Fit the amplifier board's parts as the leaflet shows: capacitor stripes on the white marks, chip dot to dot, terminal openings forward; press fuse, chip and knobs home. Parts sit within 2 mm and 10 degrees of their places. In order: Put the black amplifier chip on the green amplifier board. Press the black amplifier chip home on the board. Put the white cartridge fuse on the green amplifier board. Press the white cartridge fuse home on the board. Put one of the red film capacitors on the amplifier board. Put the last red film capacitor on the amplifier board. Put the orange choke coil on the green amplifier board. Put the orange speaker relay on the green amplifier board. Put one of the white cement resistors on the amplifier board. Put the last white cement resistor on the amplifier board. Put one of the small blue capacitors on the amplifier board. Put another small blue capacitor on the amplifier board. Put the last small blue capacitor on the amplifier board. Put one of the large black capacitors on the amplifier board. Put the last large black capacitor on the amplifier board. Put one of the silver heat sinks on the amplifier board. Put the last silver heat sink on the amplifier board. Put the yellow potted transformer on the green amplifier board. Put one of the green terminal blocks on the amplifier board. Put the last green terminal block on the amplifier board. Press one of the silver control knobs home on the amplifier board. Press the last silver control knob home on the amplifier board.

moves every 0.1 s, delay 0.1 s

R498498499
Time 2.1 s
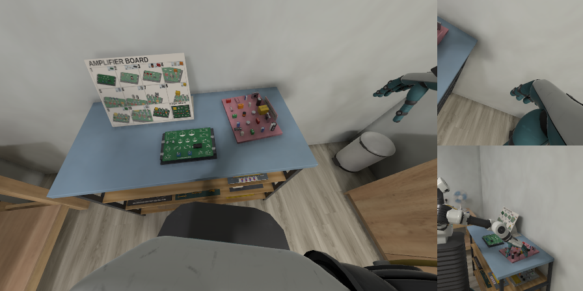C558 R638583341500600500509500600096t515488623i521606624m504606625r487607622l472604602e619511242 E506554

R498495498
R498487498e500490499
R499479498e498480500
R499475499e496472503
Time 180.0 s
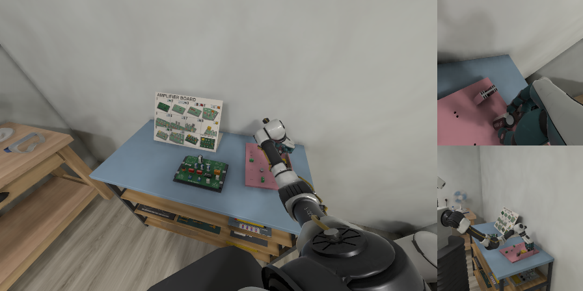C543 R590646393500600500596500528014t515527624i515567626m506543574r490540566l479540559e566610305 E474541

Rt500503500i500494500
Ri501496498
Rt501510498i502490497m500501498r500500498l500500498
Rt502517495i503485495m500500497r500500497
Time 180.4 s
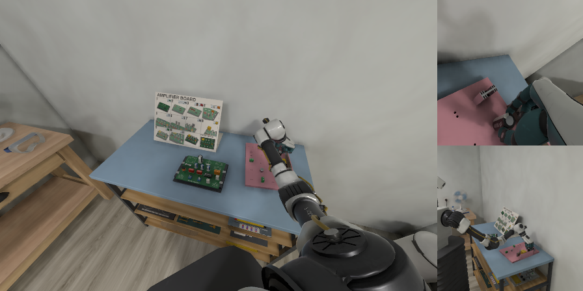C543 R590645393500600500596500528011t515527625i515564625m506543574r490540566l479540559e566610305 E474541

Rt502518494i502485495m500500497l501500497
R499492499t502518495i502483495m500500497r500500497
R499482499m500500497r500500497l501501498
R494471498501493500500m500500497r500500497l500500498
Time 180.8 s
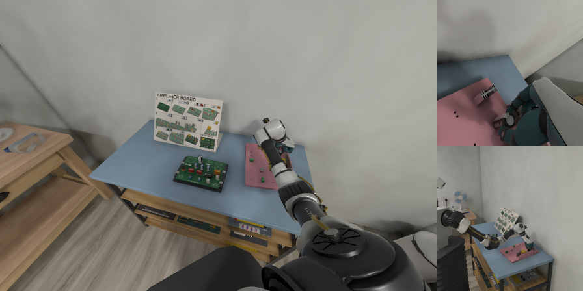C543 R589644393500600500596500528009t515529624i515563625m506544570r490540562l479540556e566610305 E474541

R486465497500483500500i503483494m500500497r500500497l500500498
R476467495500473500500
R468473493500468500500m500500497r500501497l500501498
R462481493500466500500
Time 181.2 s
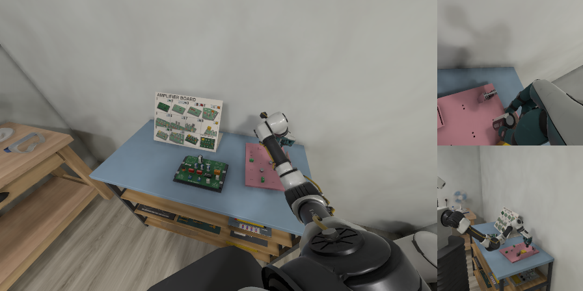C543 R583632392500600500586500550010t515529624i516563626m507544567r490540559l479540554e571609303 E474541

R459486493500465500500m500500497l500501498
R458490493500465501500m500501498r499501498
R458494493500465501500
R458496493500465501500
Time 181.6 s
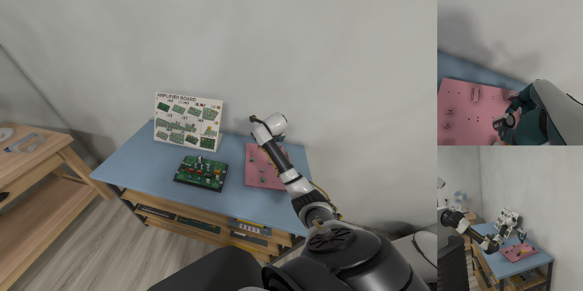C543 R568628389500600500554500584010t515529624i516563625m507544563r490542557l478541551e575612298 E474541

R457498493500465501500
R457498493500465501500
R457499493500465500500
R457499493500465500500
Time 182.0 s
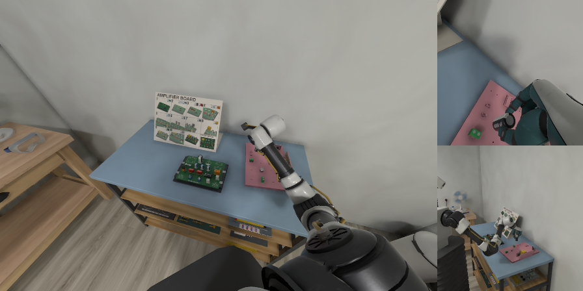C543 R552628387500600500510500599010t515529624i516563625m507545563r490542556l478541551e577613295 E474541

R457499493500465501500
R458498493500465501500
R458498493500465501500
R458498493500466501500
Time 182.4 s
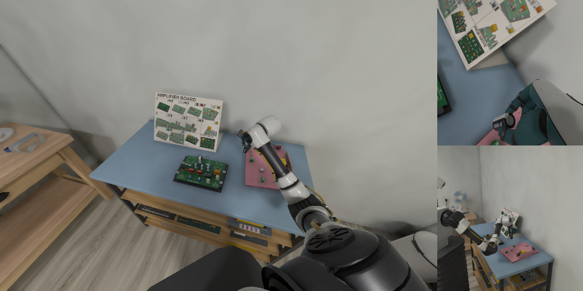C543 R535628384501600500463500593010t515529624i516563625m507545563r490542556l478541551e573615295 E474541

R458499493499466501500
R458498493500466500500
R457498493500465500500
R458499493500465500500
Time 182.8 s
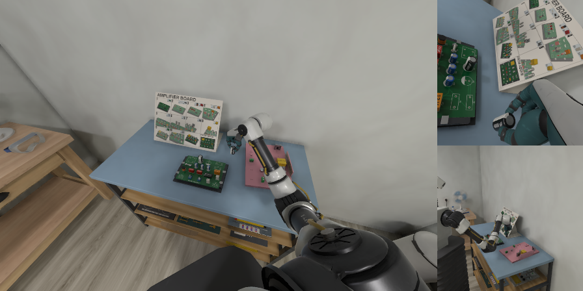C543 R519628382500600500426500567010t515529624i516563625m507545563r490542556l478541551e563616300 E474541

R458501493500465501500
R459503492500466501500
R459506492500465500500
R461510493500466500500
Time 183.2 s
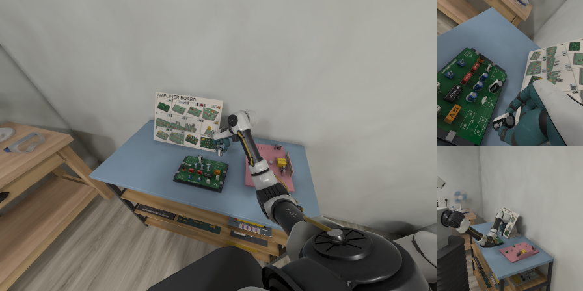C543 R503629379500600500403500526010t515529624i516563625m507545563r490542556l478541551e548614306 E474541

R463517494500467500500
R472521494500474500500
R483521495500484500500
R494516497
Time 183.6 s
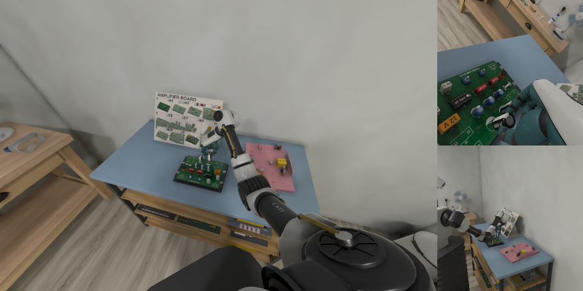C543 R491637377500600499401500486010t515529624i516563625m507545563r490542556l478541551e533610310 E474541

R498508499501498500500t503518495r500501500l500501500
R499503499
hold
hold
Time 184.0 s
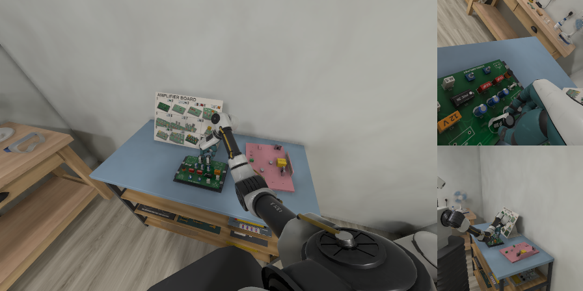C543 R489640377500600500402500482010t516529624i516563625m507545563r490542556l478542551e530610310 E474541

hold
R500499499501501500500
R500500499
R500501499501501499500
R500501499
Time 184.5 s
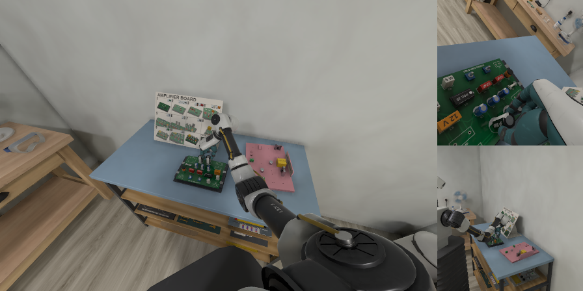C543 R490641377500600501401500483010t516529624i516563625m507545563r490543556l478542551e531610309 E474541

R499501499
R500502499
R499503499
R500504498
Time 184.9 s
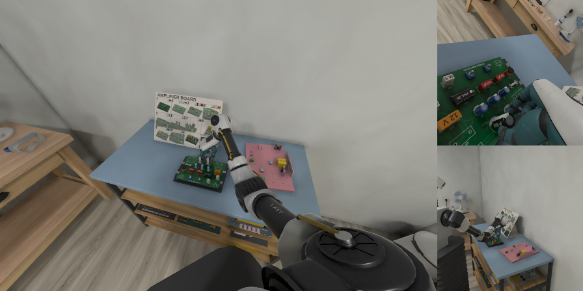C543 R490642377501600501401501484010t516529624i516563625m507545563r490543556l478542551e530611309 E474541

R500503498
hold
hold
Rt501509498i501492498
R500499499t501500500i500499500
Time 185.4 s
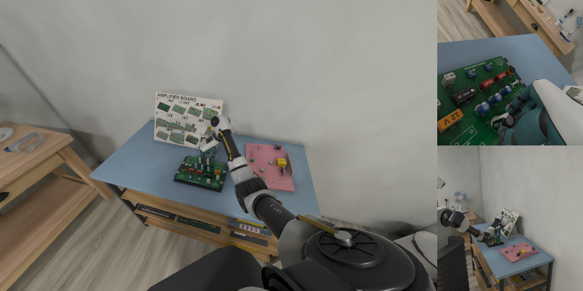C543 R490643377501600501401501484011t516528625i516564626m507545563r490543556l478542551e530611309 E474541

Rt500498500i500502500
Rt500496500i500504500
Rt500496500
hold
Rt500499500i500502500m500499504r500499502l501498502
Rt499501500m500500506r500498506l500499503
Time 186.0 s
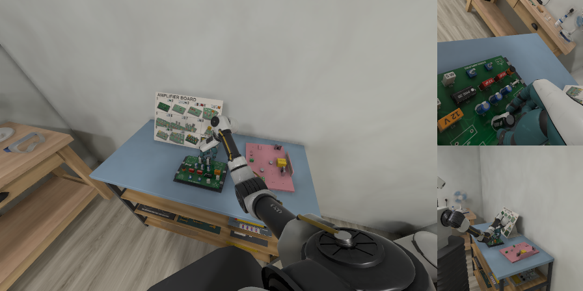C543 R490644377501600501401501484017t516524625i516567626m507545563r490543556l478542551e530611309 E474541

Ri499501500m500500506l501498505
Rm500500506l500499503
R500492499m500500502r500500502
R501483499m500500502r500500502l500500502
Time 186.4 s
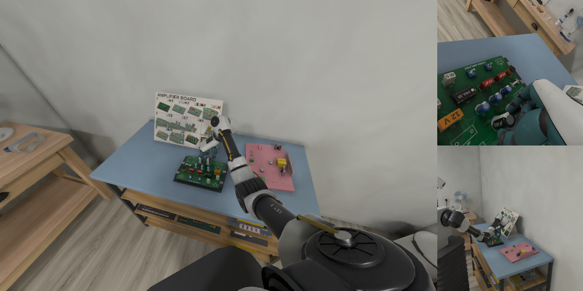C543 R490644377501600501401501484017t515525625i515569626m507544570r490540562l478540556e530611309 E474541

R511477502500505500500m499500502r500500502
R529478507500513500500r500500502
R546484512500522500500m500500502r500500502l501500502
R556491515500528500500
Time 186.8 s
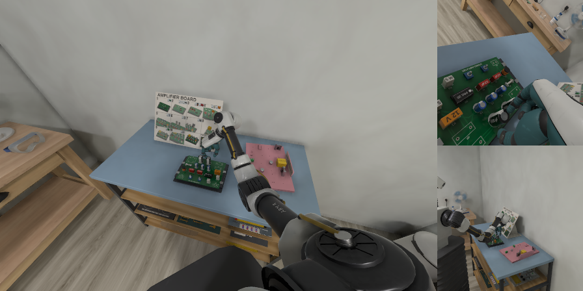C543 R494637379501600501400501491017t515525625i515569626m506544573r490540564l478540558e535611310 E474541

R558496516500532501500m500500501
R558498516500532501500l500499501
R558498515500533500500
R558498516500533500500
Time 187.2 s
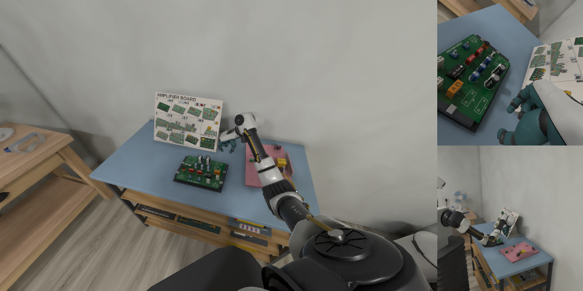C543 R516635385501600500405500530017t515525625i515569626m506544574r490540566l479539559e556612307 E474541

R557498516500532500500
R558498516501532500500
R558498515501532500500
R558499515501532500500
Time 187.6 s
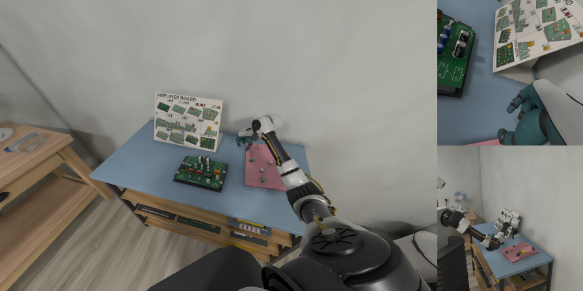C543 R539635392500600499427501568017t515525625i515569626m506544574r490540566l478539560e574608302 E474541

R558498515500532500500
R558498516500533500500
R557499516500533499500
R556500516501532499500
